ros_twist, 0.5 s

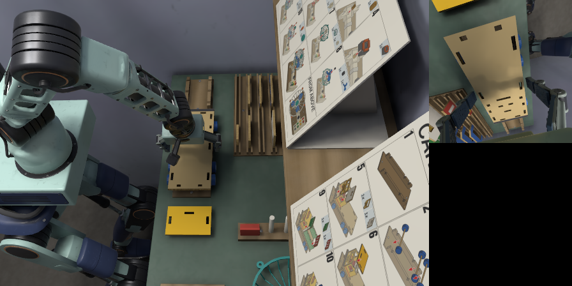R 361 105 45, 1 31 -95, -100 1 0, 125. Base. Camera 515 -562 1024, -8 57 -82, 100 3 -7

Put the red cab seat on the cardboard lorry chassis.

twist: {linear: {x: 0.048, y: -0.088, z: 0.067}, angular: {x: -0.10, y: 0.14, z: -0.46}}
gripper: {position: 0.087}
cmd_vel: {linear: {x: 0.000, y: 0.000}, angular: {z: 0.000}}
